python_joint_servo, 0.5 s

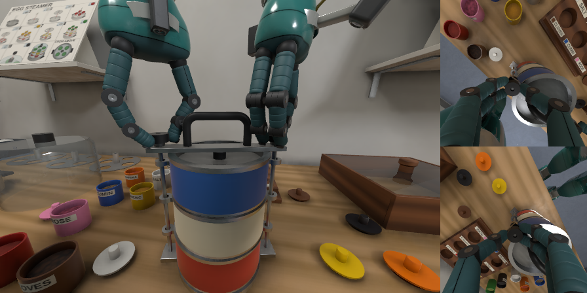R joints 102 42 -69 101 102 -95 -69, 408 -32 199, 0 0 -100, -87 50 0, 17, tips 0 -17 145, 12 18 147, -12 16 147. L joints 94 56 -61 116 -78 99 36, 377 120 200, 0 1 -100, 71 -70 -1, 17, tips 0 17 146, 12 -16 147, -12 -17 147. Torso joints 483. Base. Head 9 14. Camera 201 14 229, 96 14 -25, 15 -99 0
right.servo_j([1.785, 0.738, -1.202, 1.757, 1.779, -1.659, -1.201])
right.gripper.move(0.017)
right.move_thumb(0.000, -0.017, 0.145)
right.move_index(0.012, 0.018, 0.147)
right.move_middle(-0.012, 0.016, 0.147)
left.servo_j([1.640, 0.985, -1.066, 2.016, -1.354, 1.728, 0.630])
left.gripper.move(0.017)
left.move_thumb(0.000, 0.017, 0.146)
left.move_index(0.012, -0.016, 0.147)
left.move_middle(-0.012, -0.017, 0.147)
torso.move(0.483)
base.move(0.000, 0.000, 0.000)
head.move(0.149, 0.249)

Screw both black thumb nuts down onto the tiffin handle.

right.servo_j([1.741, 0.708, -1.143, 1.749, 1.740, -1.709, -1.978])
right.gripper.move(0.024)
right.move_thumb(0.000, -0.021, 0.146)
right.move_index(0.012, 0.021, 0.147)
right.move_middle(-0.012, 0.020, 0.147)
left.servo_j([1.689, 1.014, -1.137, 2.021, -1.329, 1.674, 1.409])
left.gripper.move(0.025)
left.move_thumb(0.000, 0.021, 0.146)
left.move_index(0.012, -0.020, 0.147)
left.move_middle(-0.012, -0.021, 0.147)
head.move(0.150, 0.249)
